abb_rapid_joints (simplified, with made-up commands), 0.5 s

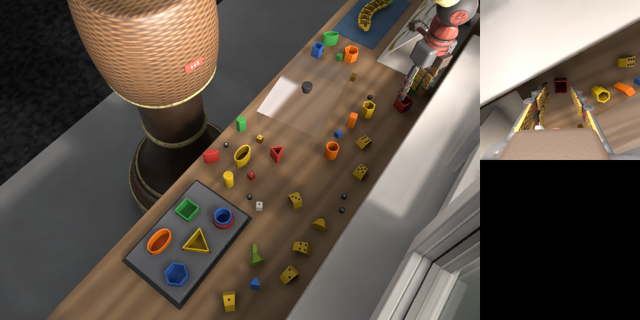R joints -36 62 23 52 0 44 52, 631 437 837, -1 -1 -100, -27 -96 1, 48. Torso joints 372. Base. Camera 859 -408 1684, -39 34 -85, 68 74 -2
MoveAbsJ [-36.1,61.5,22.7,52.1,-0.4,43.8,51.9], v10, fine, tool0;
g_MoveTo 48.0;
Set_torso [372.3];
Set_base [0.0,0.0,0.0];

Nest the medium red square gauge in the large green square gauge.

MoveAbsJ [-36.0,62.2,22.9,51.8,-0.2,43.0,51.7], v20, fine, tool0;
